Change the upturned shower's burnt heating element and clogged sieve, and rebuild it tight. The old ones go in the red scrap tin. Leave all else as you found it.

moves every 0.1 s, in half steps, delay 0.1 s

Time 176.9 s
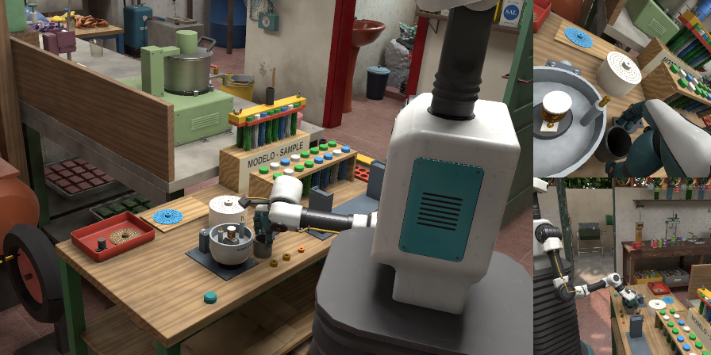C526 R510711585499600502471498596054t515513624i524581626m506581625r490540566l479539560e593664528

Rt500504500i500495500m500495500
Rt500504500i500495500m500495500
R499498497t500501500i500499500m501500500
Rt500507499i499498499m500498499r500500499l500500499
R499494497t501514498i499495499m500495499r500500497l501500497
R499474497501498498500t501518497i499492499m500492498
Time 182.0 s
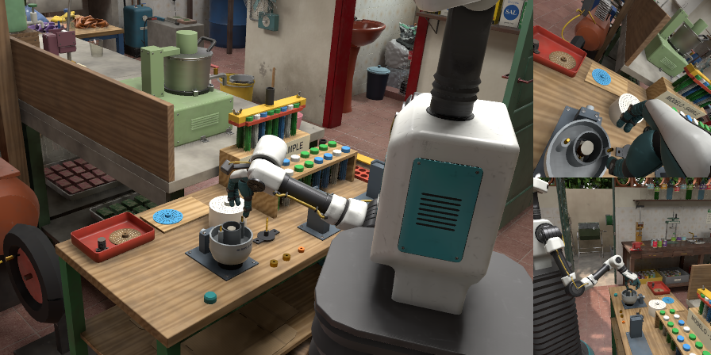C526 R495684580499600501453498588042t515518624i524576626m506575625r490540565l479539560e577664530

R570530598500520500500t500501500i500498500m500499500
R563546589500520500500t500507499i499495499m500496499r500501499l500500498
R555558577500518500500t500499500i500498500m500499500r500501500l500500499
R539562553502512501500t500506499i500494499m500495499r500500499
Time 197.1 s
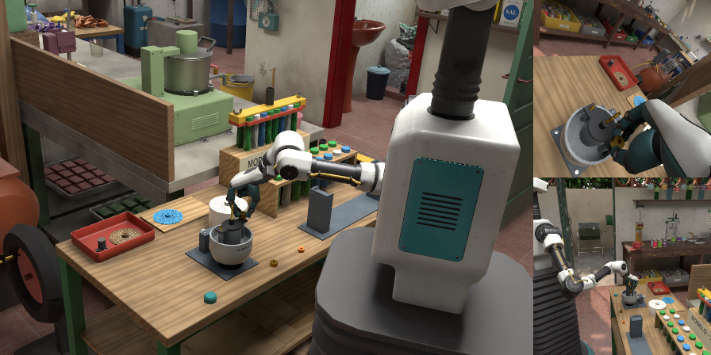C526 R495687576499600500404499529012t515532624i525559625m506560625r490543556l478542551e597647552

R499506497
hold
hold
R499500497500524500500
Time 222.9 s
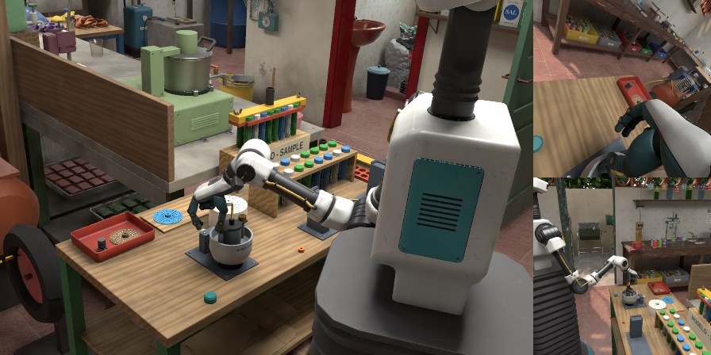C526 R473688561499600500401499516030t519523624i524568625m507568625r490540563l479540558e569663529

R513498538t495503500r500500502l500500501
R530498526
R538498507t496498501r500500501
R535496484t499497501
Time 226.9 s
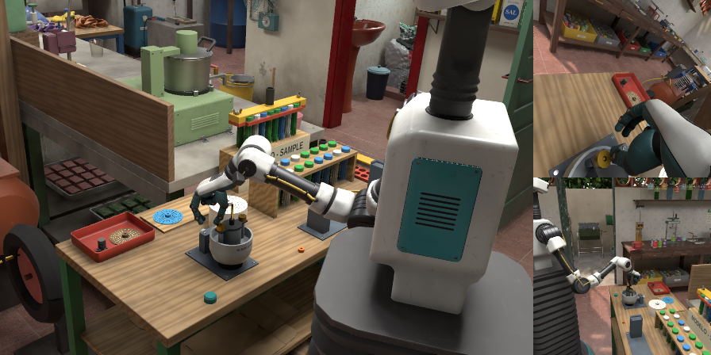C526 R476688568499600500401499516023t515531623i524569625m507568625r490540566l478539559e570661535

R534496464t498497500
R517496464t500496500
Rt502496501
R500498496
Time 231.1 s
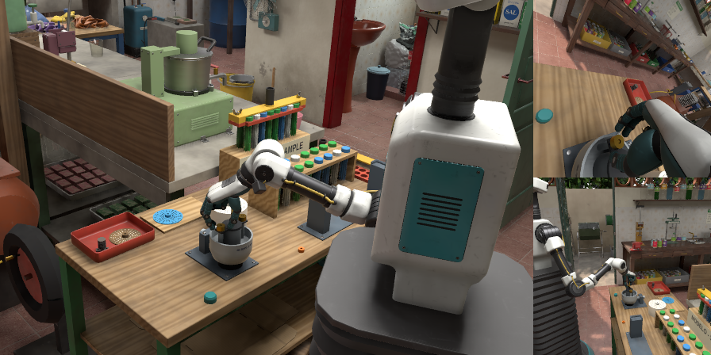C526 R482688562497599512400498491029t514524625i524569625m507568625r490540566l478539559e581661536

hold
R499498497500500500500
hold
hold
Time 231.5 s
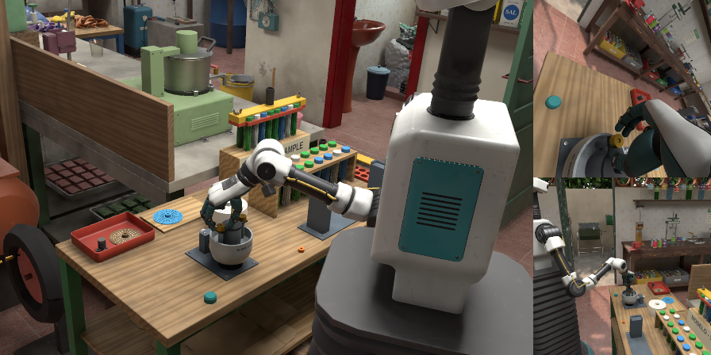C526 R482688563494598518403499477028t515525624i524569625m507568625r490540566l478539559e581660537

hold
R501498498500502500500t500504500i500496500m499495500
R500498500500504500500
R499498497500506500500t500504500i500496500m500495500
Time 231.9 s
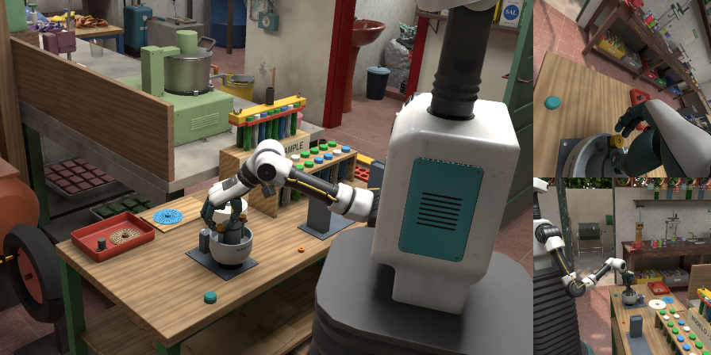C526 R482688563494598518402498479022t515528624i524566625m506564625r490540566l478539559e582660537

R499498497500506500500t500504500i500496500m500495500
R499498497500506500500i500496500m500495500
R501498498500506500500t500503500i500496500m500501500
R502498496500518500500t500499500i499500500m500499499
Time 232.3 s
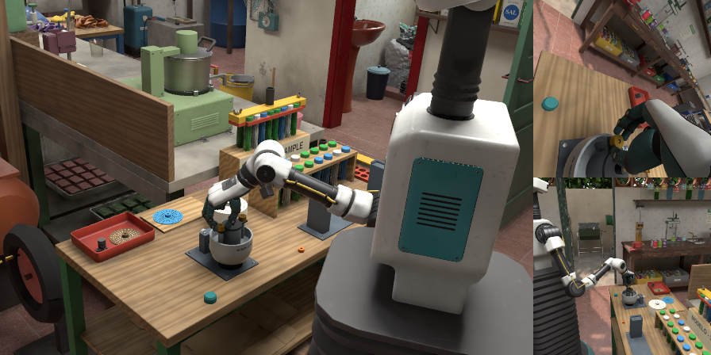C526 R482688562495598518402498482016t515531624i524562625m506561626r490540566l478539559e581661536

R500498496500530500500t501508498i499497499m500495498r500501499
R498498495500538500500t502514496i498493498m500491497r500500497l501500497
R498496495501540498500t502515495m500491496
R498496495501540498500t503516495i499493498m499491496r500500497
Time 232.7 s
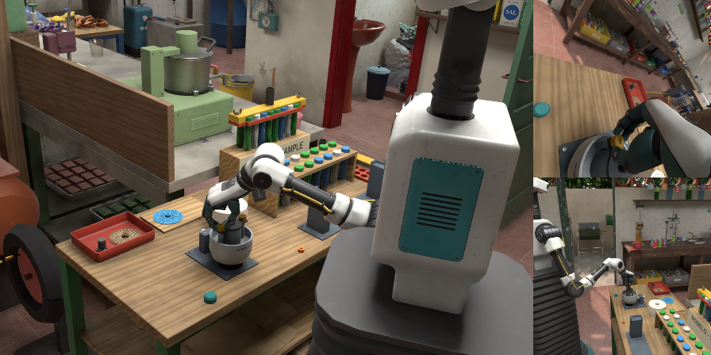C526 R482688562499598519400498505014t514532624i523561625m507562625r490540563l479539557e578665528

R498496495502540501500t503517494i499493497m499489495r500500497l501500498
R498496495502538501500t504519493i499492497m499488495l501500498
R499496497500538500500r500500497l500500498
R498496499501540498500t504516495i499496499m499489496l500500498
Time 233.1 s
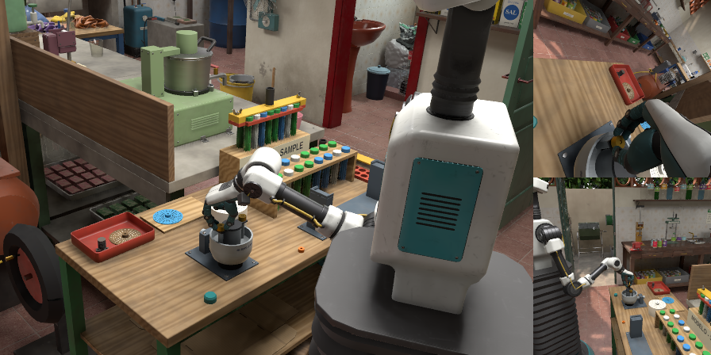C526 R482688562503598519404498527013t513533624i524559624m506562625r490540561l479539555e574668520

R498496499501540498500t505517494i499495498m499487494r500501497l500500498
R498496499503540499500t505518493l500501498
R498496499502540501500
R500496500502540501500r499501499l500501499
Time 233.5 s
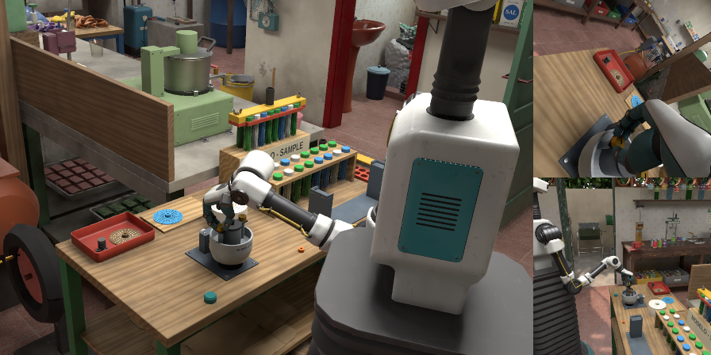C526 R482688562508598517415498552012t513533623i524558624m506562625r490540557l479540552e567669512

R500496500500538500500
R500496500501530498500
R499496497500520500500t506518494i499496499r500502499l500501499
R499496497500514500500
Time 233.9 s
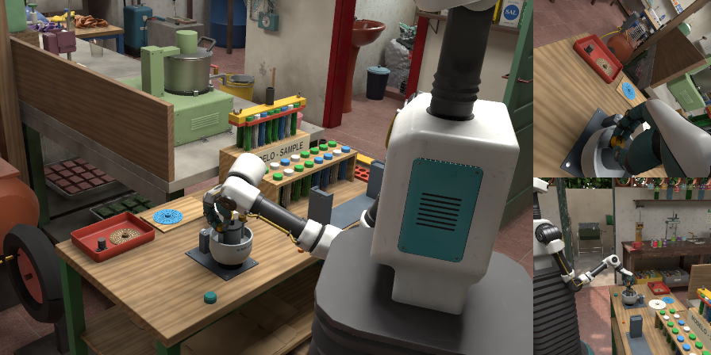C526 R482689562512598515428498570012t513533623i524558624m506562625r490541557l478541552e562669507

R499496497500514500500
R501496498500514500500
R501496498500514500500t508519494m500487494
hold
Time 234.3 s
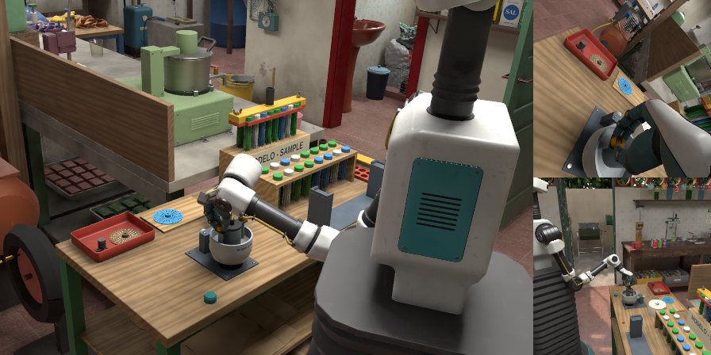C526 R482688562513598513435498576012t512533623i524558624m506562625r490543556l478542551e559669506

hold
hold
R503496499500498500500t505510497i499498499m499493497
R504496500500496500500t500500499i500499500m500499500
R504496500501492498500t500498500i500502500m500502500
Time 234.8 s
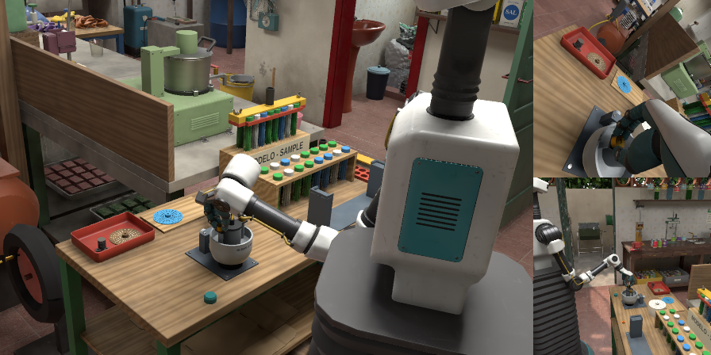C526 R482688562513598513436499577012t512533624i524558624m507562625r490543556l478542551e559668506

R504498500503484499500t500496500i500504500m500504500
R504498500500454500500t501495500i500507500m500505499r500499502l500499501
R507498499500420500500t502495501i499508501r500497503l501497503
R507496499500400500500t503497501m500502500r500498506l500499504
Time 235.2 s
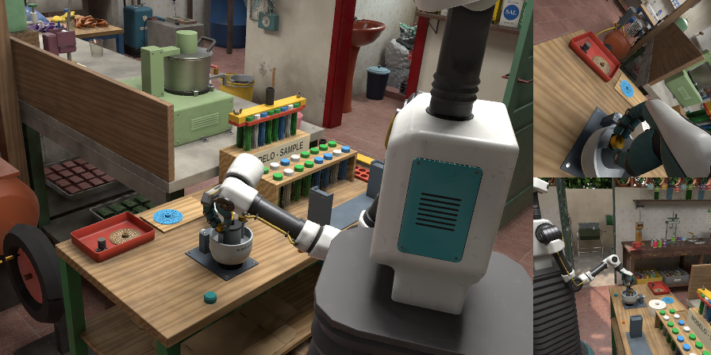C526 R482689562512598515426499568021t512529623i524563624m506566625r490542556l478541551e562669508

R505496498499396502500i499502501r500499504l500499503
R503496497499396502500r500500503l500500502
R502496496499400502500t501506500i500496500m500495500r500500505l501499505
R502496496497436501500i500495500
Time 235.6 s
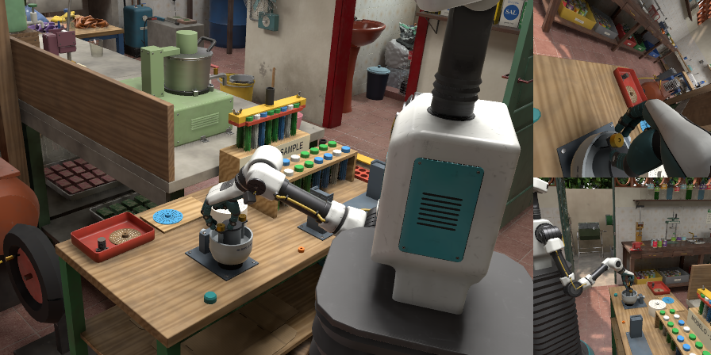C526 R482688563500598520400498507027t515526624i523568625m506569625r490540562l478539555e577665527

Ri500495500m500495500
R499498497498498499500t499504500i500495500m500495500
R499498497500504500500t500504500i500497500m499500500
R499498497500506500500t500502500i500500499m500501500
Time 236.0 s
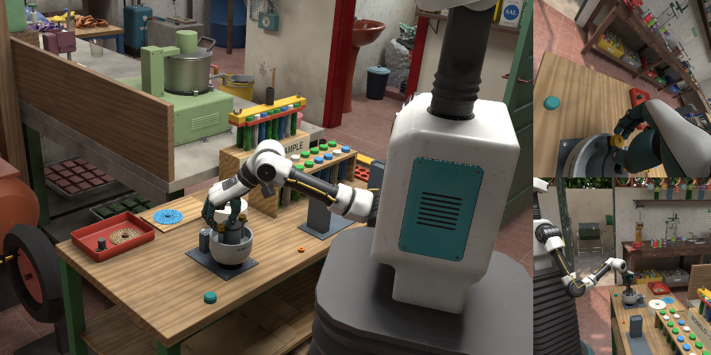C526 R482688562495598518402498480016t515532625i524563626m506563626r490540566l479539560e581661536

R501498498500508500500t501508498i499496499m500495498r500500499l500500499
R499498497500520500500t502515495i499492498m500491497r500500497l501500497
R498498495500534500500
R498498495502542501500t501514495i499491497m500492497r500500497l501501497
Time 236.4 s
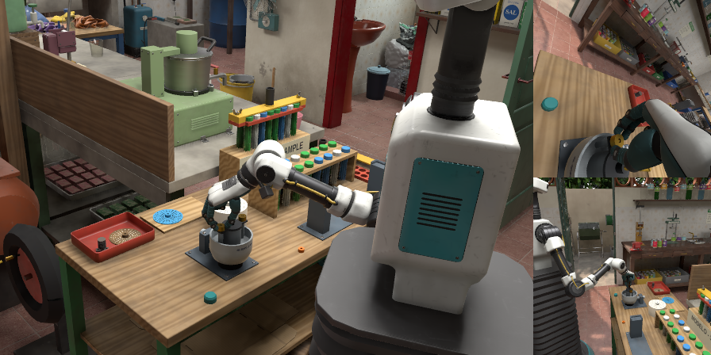C526 R482688563496598518401498486014t515533624i524562626m506563625r490540565l479539559e581662535

R498498495502542501500t503517494i498491497m500491497r500500497l501500497
R498498495500544500500t505519493i498491497m499490496r500500497l500500498
R498496495500544500500t506521492i498491497m499489495r500500497l500500498
R497496497501544498500t508521492r500500497l500500498
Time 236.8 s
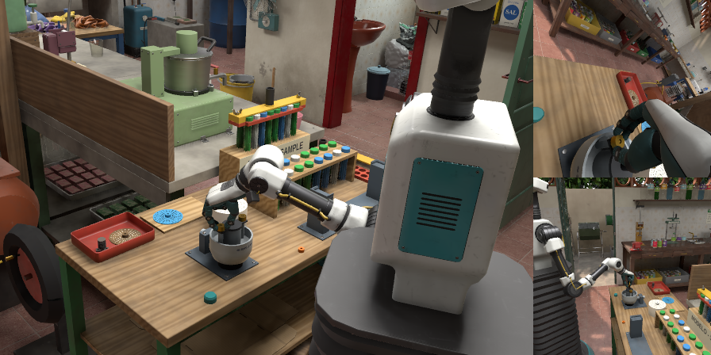C526 R482688562501598518402498518012t511534624i524560625m506562625r490540561l479539555e575667522

R496496498503544499500t510521492l500501498
R496496498501544498500m499488495r500501498l500501498
R496496498500540500500
R499496497500528500500t513521492r500501498l500501499
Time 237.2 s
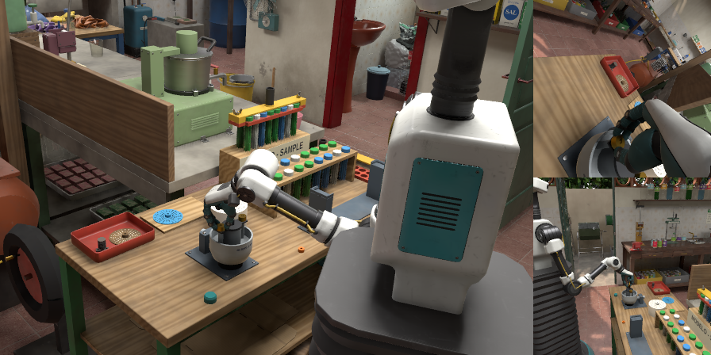C526 R482689562507598517411498545012t509534624i524559625m506562625r490541558l479540552e568669513

hold
Rt515522492r499501499l500501499
hold
hold
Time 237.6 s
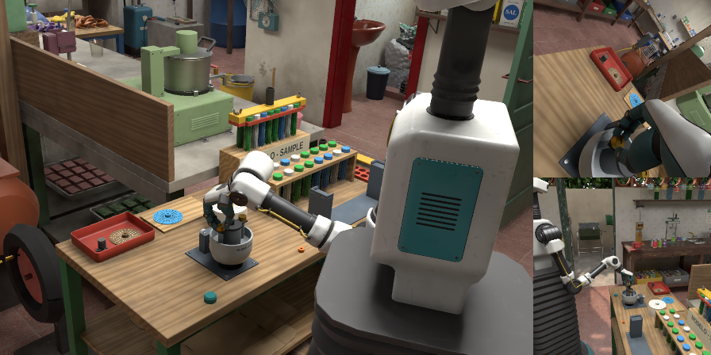C526 R482689562508598517415498553012t509534624i524559625m506562625r490541557l478541551e567669512

R499496497501500498500t508511497i499496499m500494498
R499496497501498498500t499500500i500499500m500499500r501500500
Rt500498500i500502500m500502500
R501492498500504500500t500496500i500504500m500504500
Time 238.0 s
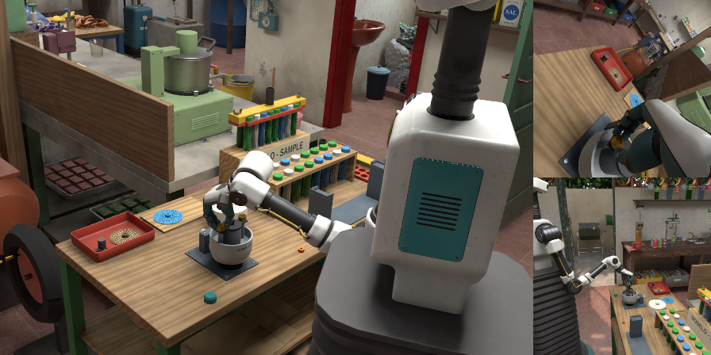C526 R482688562509598517414499552013t509532624i525559625m506562626r490542556l478541551e567669512

R503474499497506503500t503493500i500508500m500507500r500499502l500499502
R503454499491508507500t505493500i499508500r500497503l500499503
R503440503481512514500t504496500i499505500m500502499r499499506l501497504
R503444503473516519500t503499500l501499505
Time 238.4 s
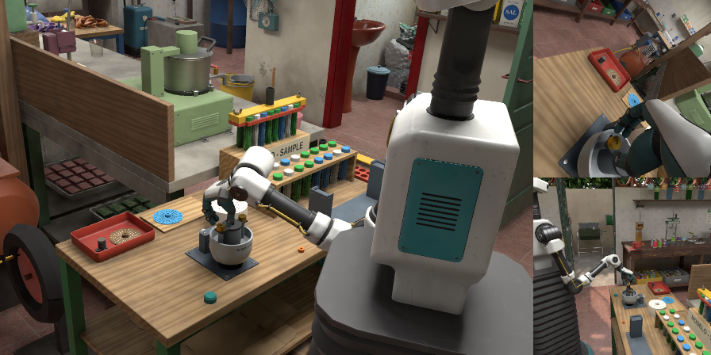C526 R482684562507599514416498554027t511526624i524567625m506569626r491540558l478541552e566669513

R503462503479512515500m501499500r500500503
R503482499t501501500r500500502l500500502
Rt501501500r500500502l500500502
Rr500500502
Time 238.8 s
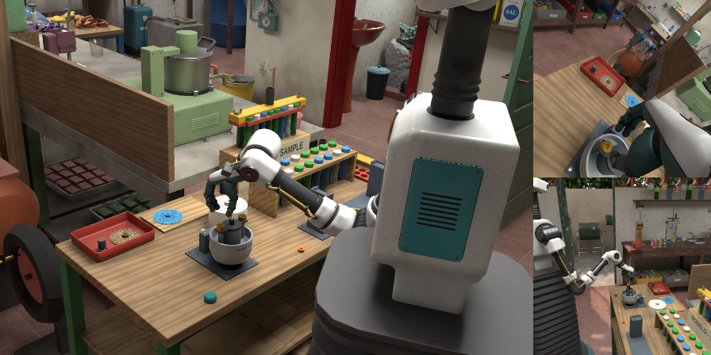C526 R482677562498600501420498561029t514525624i524568625m506568625r490540563l479539557e569666522

Rr500500502l500500502
B503499503
B511494512
B522489525
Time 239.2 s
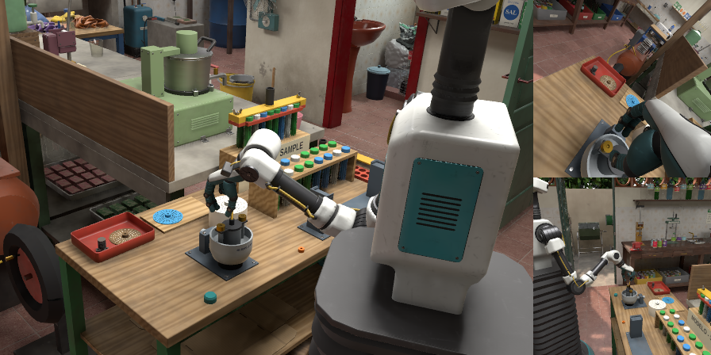C526 R482677562499600501420498560028t515525624i524568625m507568625r490540566l478539559e568666522

R492502503 B533484537
B541481544
B544480547
B540481544
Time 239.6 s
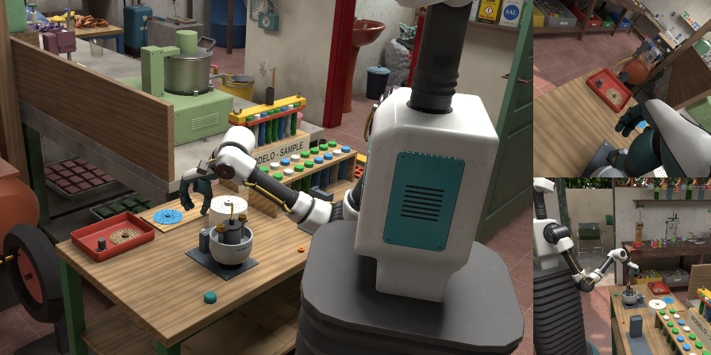C526 R458677562498600501414498551028t515525624i524568625m507568625r490540566l478539560e545666533

B532485537
B522490525
B510496511
hold
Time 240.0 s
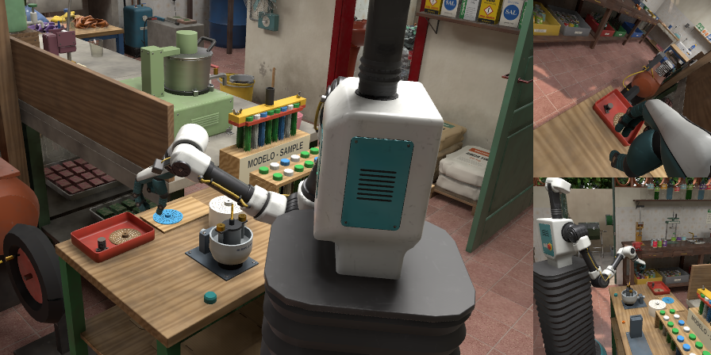C526 R437678560499600501410499543028t515525624i524568625m507568625r490540566l478539560e531667537

hold
hold
hold
hold
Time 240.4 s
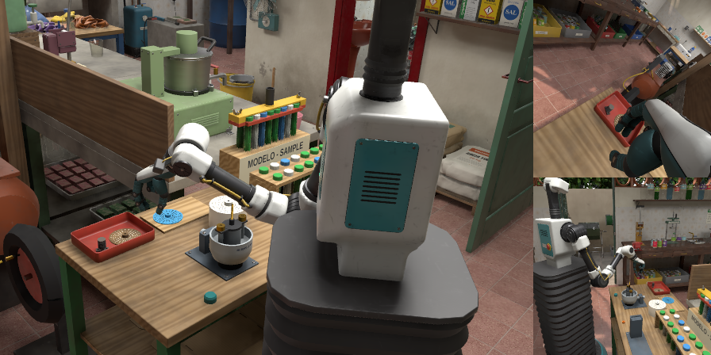C526 R439677559498600501410498543028t515525624i524568625m507568625r490540566l478539560e531667537

hold
hold
hold
hold
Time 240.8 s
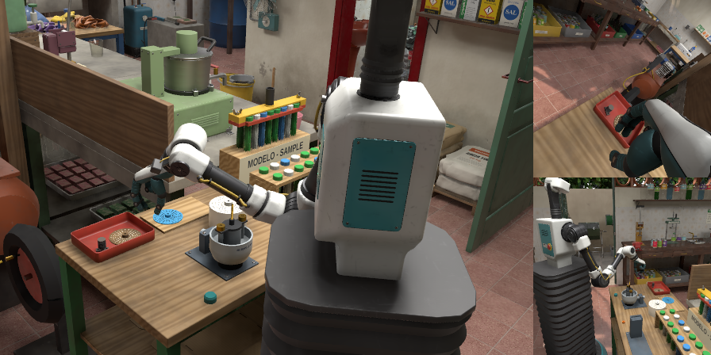C526 R438677559499600501410499543028t515525624i524568625m507568625r490540566l478539560e531666538

hold
R501492509500502500500
R501492524500504500500
R499510556500510500500
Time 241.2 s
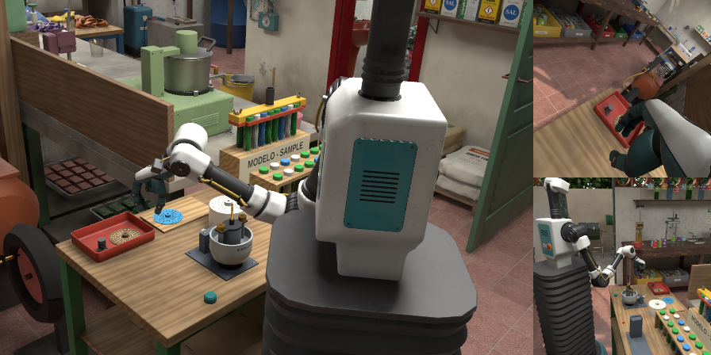C526 R438677560498600501410498544028t515525624i524568625m507568625r490540566l478539560e531666538

R500536582500516500500t500499500
R501556607501524498500t501505499i500499500m499497499l500500499
R500562615499530497500t500502500i500498500m500498500l501500500
R500566619499534497500t501506499m500497499r500501499l501500499
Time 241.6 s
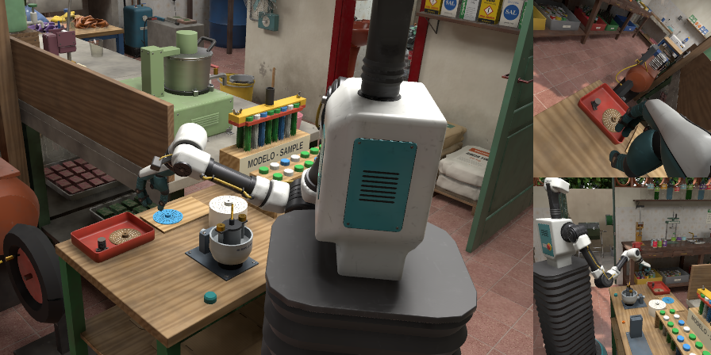C526 R438684577500600500416499554025t515527624i524568625m506567625r490540566l478539559e534661553

R499566617500536500500t500499501m500500501r500501500l500500501
R499568617500538500500t500505499i500498500m500497499l500500499
R499568617500536500500t500497500i500501500m500501500r500500501l500500501
R499568617500532500500t500498500i500500501m500501500
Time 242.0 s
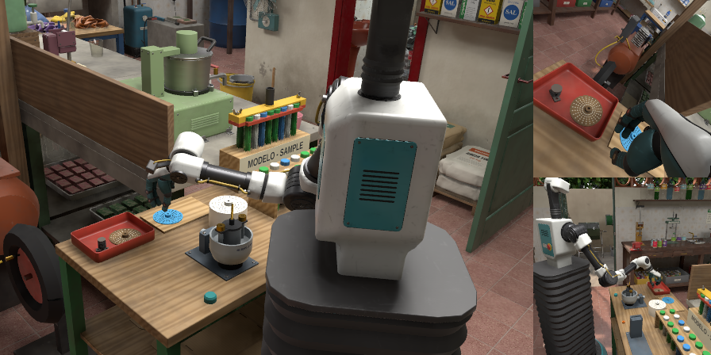C526 R438696598501600499429501571022t515529624i524566625m506565625r490541565l479539559e532658557

R500566610500528500500t500497501
R500556593502522501500
R499542569503516499500
R499522539
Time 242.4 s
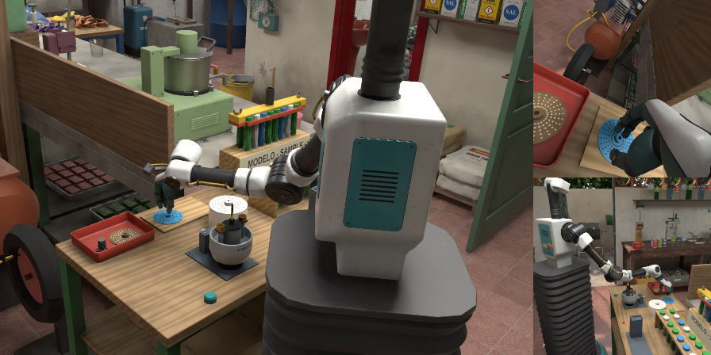C526 R438710620501600497444503583024t515527624i524566626m506566625r490540566l479539560e521653559

R499506513i500500499
hold
hold
hold
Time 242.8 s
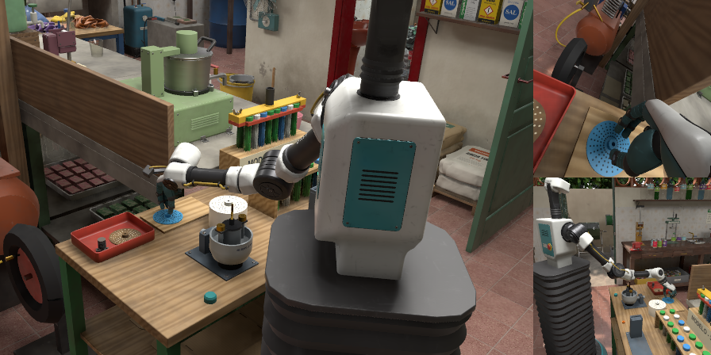C526 R437713625501600498447502585024t515527624i524566625m506566625r490540566l479539560e515650559

hold
R503512497
R504528495t500505500i500496500m500495500
R504526495
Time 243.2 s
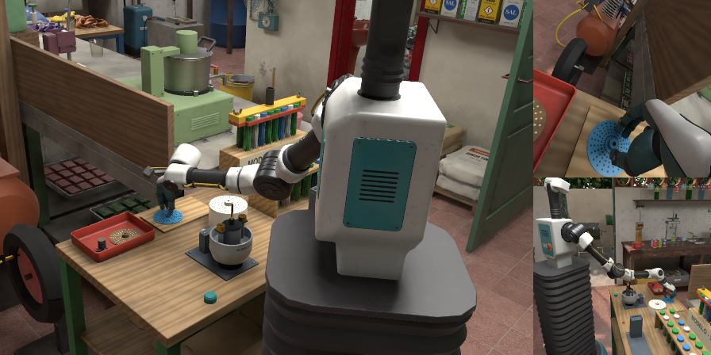C526 R438716625501600498447502585022t515528624i524566625m506565625r490540566l479539560e514650558

R502512496m500495500
Rt500504500i500496500m500495500
Rt500504500m500495500
Rt500505500i500496500m500499500
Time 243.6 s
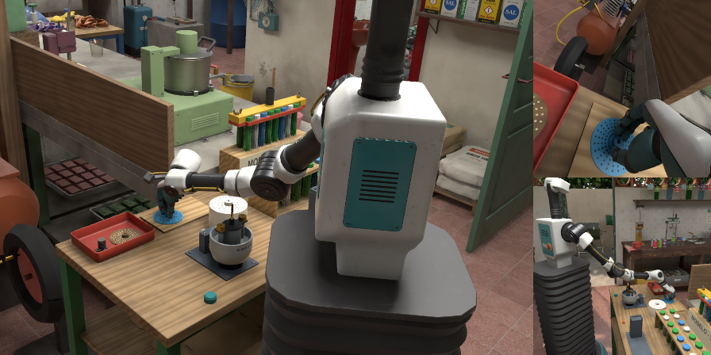C526 R438717625501600499447502585013t515532625i524560625m506560626r490540566l479539560e513650557

Rt500499500i500496501m500501500
Ri500496500
Rt500506498i500500499m500496499l500500499
R503500497500498500500t501513497i499499499m500494498r500500498l500500498
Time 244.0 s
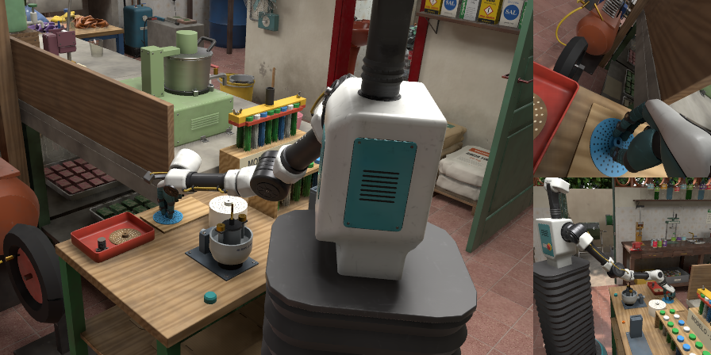C526 R437717625501600499447501585012t515531625i524558625m506560625r490540566l479539560e513650557

Rt501518495i499497498m499493497r500500497l501500497
R503496497500500500500t501515495i499495498r500500497
R502482494t501513496i499494498r500500497l501501497
R504456491500498500500i499493498m500493497r500500497
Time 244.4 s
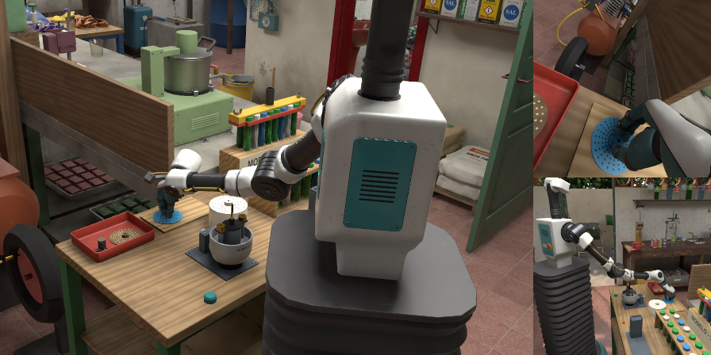C526 R438717625501600499447502585009t515536624i524560625m506559625r490540563l479539557e514650557

R505430478500494500500r500500497l500500498
R509414456500490500500r500500497l500500498
R513410438500486500500
R516412424500484500500r500501497l500501498
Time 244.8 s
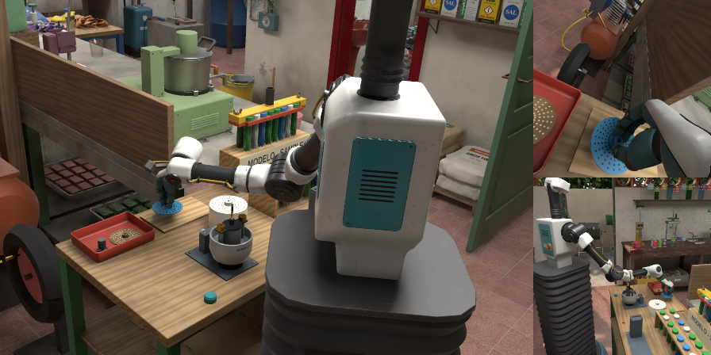C526 R439703618501600499442501582008t515535624i524559625m506559625r490540559l479540554e526653561

R515422417498486499500
R511446437
R505474467498496499500r499501499l500501499
hold
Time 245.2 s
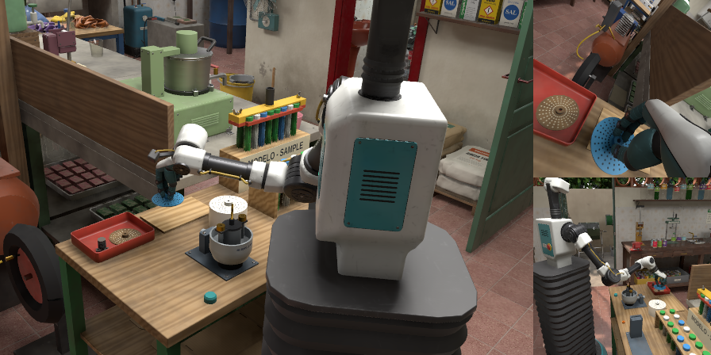C526 R441692606501600499437501578008t515535624i524559625m506559625r490541557l479541552e533654563

hold
Rr500501499l500501499
hold
hold
B494503493
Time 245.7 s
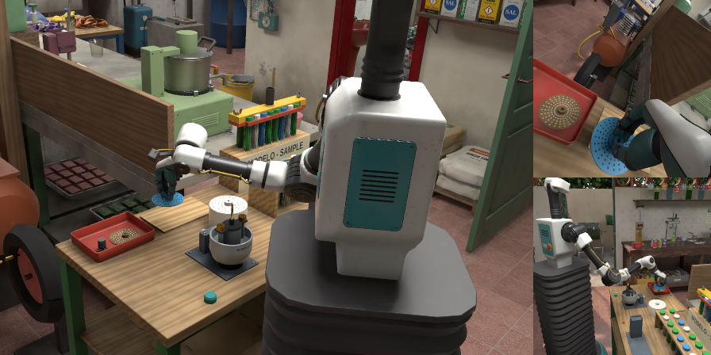C526 R441692607501600499437502577008t515535624i524559625m506559625r490542556l478542551e533654563

B482510478
B467519461
B457526450
B453528446
